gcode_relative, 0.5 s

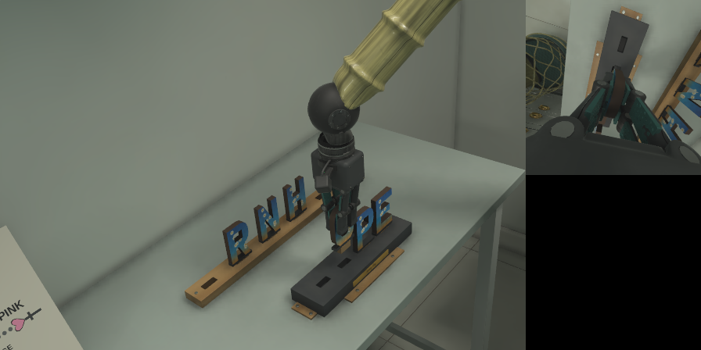R 693 -31 998, 0 0 -100, 87 -49 0, 11. Camera 532 886 1704, 26 -80 -54, -96 -24 -12

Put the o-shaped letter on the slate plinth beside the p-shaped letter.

G91 G1 X0.6 Y0.5 Z-32.1 A0.0 B0.0 C0.0 S0.0
